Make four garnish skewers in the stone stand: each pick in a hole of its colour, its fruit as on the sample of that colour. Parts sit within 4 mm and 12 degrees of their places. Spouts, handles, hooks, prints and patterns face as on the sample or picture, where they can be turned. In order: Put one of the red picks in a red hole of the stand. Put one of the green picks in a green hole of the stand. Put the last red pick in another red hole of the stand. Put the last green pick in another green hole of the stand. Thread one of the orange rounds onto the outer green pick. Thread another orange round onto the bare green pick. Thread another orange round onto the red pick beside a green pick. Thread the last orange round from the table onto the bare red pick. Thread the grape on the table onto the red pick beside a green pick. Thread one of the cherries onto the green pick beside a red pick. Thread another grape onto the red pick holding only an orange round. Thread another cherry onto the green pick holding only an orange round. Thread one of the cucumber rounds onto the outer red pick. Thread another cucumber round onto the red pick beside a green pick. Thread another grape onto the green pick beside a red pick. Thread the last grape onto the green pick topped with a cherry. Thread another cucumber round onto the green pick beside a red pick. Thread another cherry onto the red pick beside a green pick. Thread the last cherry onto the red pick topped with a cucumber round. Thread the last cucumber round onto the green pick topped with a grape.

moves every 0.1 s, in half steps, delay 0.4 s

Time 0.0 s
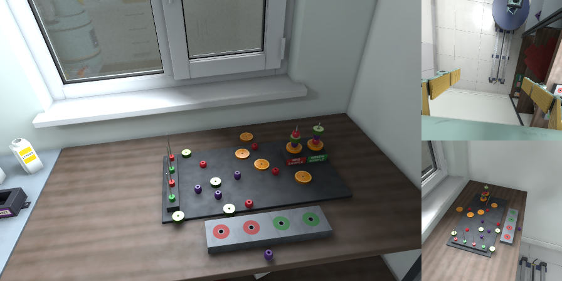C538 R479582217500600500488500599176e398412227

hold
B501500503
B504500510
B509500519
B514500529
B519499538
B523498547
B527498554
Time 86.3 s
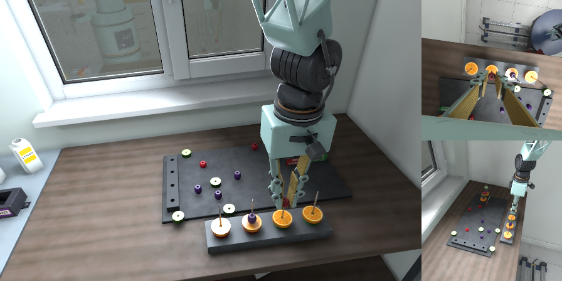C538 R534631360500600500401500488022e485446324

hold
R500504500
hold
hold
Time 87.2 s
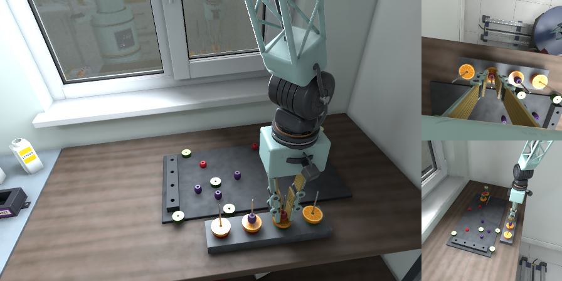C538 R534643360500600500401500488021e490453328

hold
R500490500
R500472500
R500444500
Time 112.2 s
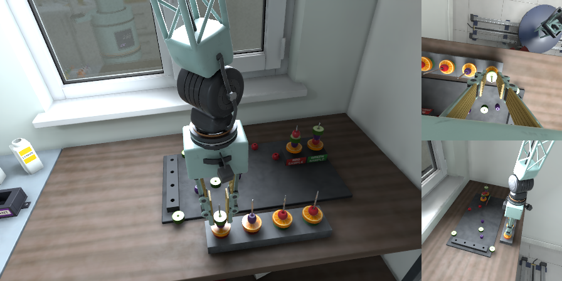C538 R494637355500600500401500488041e470439332

R500474500
R500448500
R500424500
R487416506
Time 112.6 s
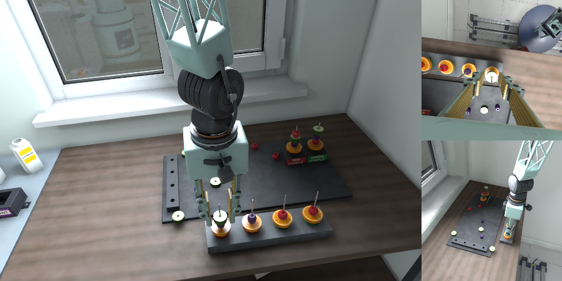C538 R495636355500600500401500488044e470438332

R464428517500498500500
R444464530498494500503
R426506537498494502503
R419536540498496502503
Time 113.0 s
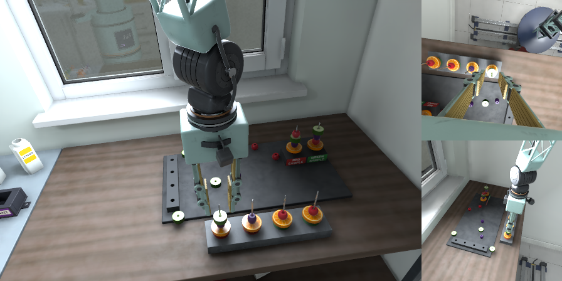C538 R494621356500600501401500488044e461428324

R417546538500496502500
R424554537502494502500
R437570529502494502500
R458580520501496504500
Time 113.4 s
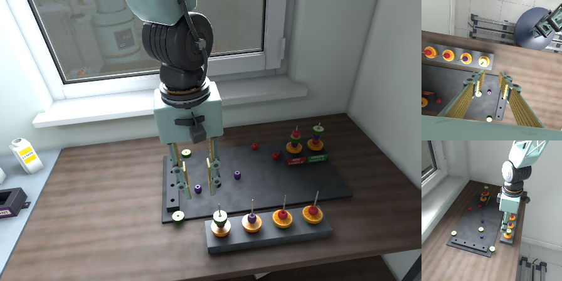C538 R479620363501600499401501485047e450426330

R477584511501496504500
R492574503502496502500
R498552500
R500524498
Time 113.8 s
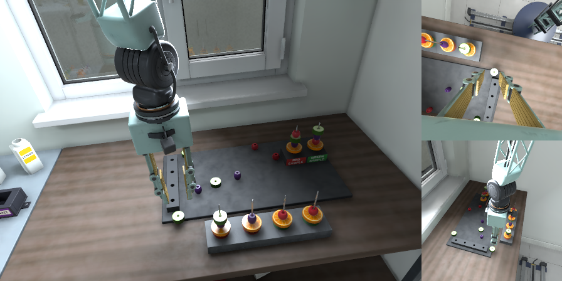C538 R466632369501600499402501482047e447432341

R500508500
R500502500
hold
hold
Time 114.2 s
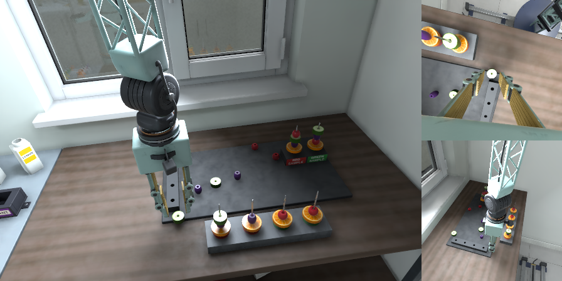C538 R465645370500600499402500480047e453444353

R500512500
R500524500
R500530502
R500526500
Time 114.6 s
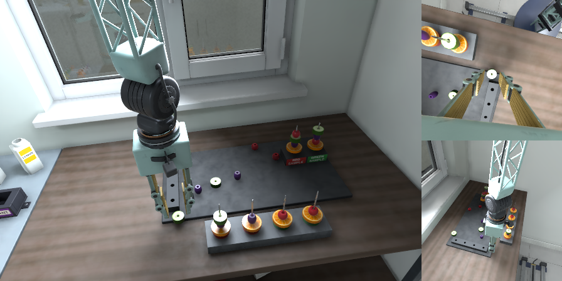C538 R465646370500600500402500480047e453445353

R500520500
R500514500
hold
hold
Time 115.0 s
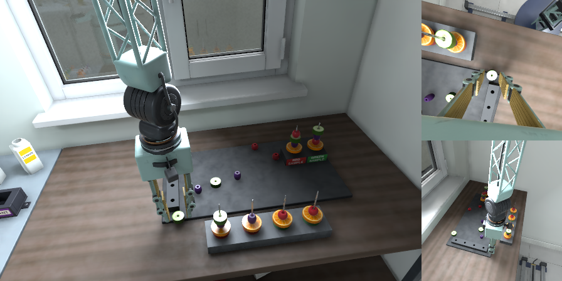C538 R465651370500600500402500480047e455449356

hold
R500500500500500500479
hold
hold
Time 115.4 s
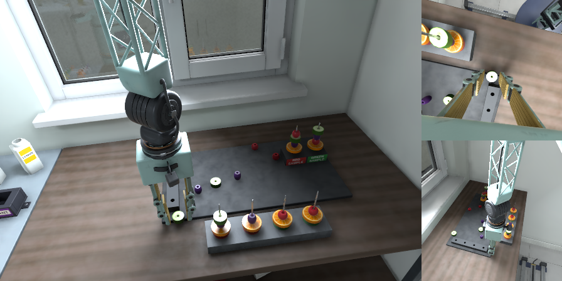C538 R465653370500600500402500480047e456452358

hold
hold
hold
hold
R500500500500500500493
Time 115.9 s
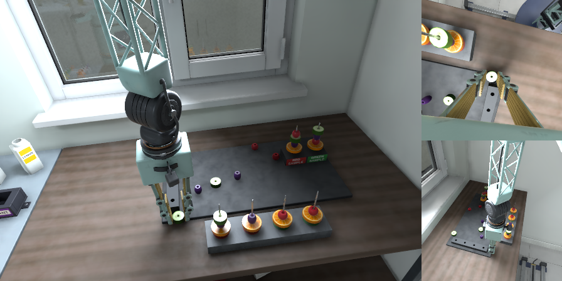C538 R465653370500600500402500480033e456451358

R500500500500500500504
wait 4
R500486500
R500468500
R504438497
R512416498500502500500
R527406492
R545410490498504502500
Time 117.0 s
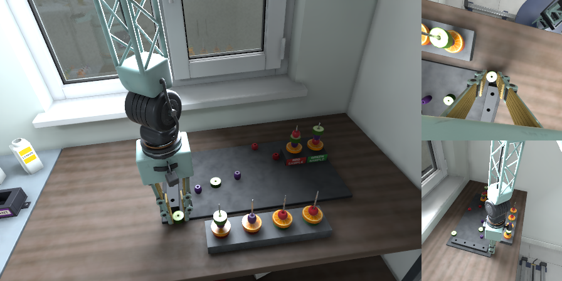C538 R465651370500600500402500480031e455449356

R564422485498506502500
R580434481498506500500
R592452479
R598464476498504498500
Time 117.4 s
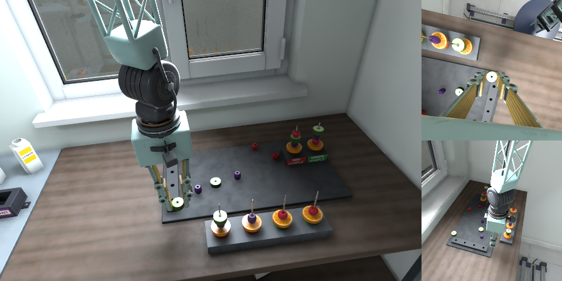C538 R469633369501600501402501481031e450433341

R604472475498506498500
R604480475499506496500
R600488476499504496500
R592496477499504496500
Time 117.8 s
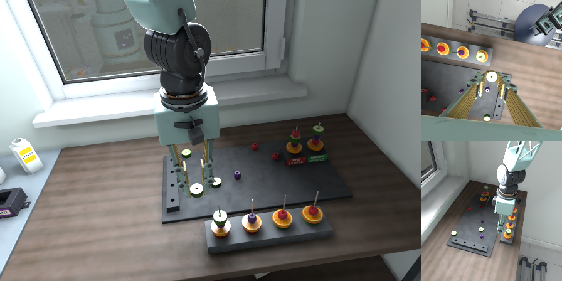C538 R483621365499600501401499484031e454428330

R563510485
R531520494
R512516498
hold
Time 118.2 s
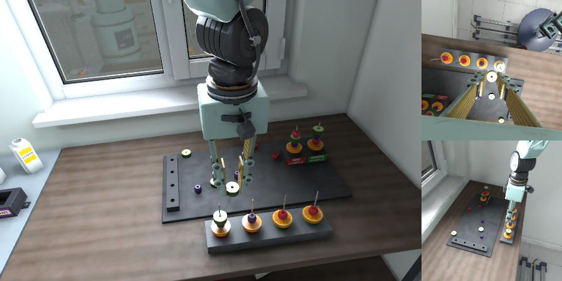C538 R508616359498600501401498488031e466429320

hold
hold
R500508500
R500518500
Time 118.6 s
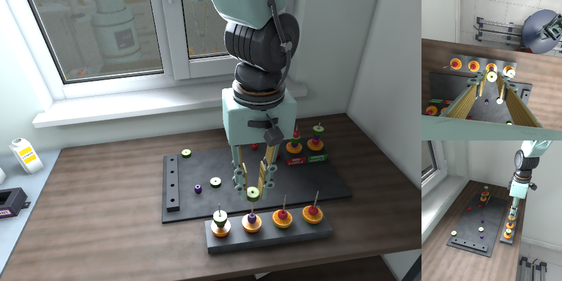C538 R514618358499600500401499489031e470431320

R502526502
R502530500
R500538500
R498548500
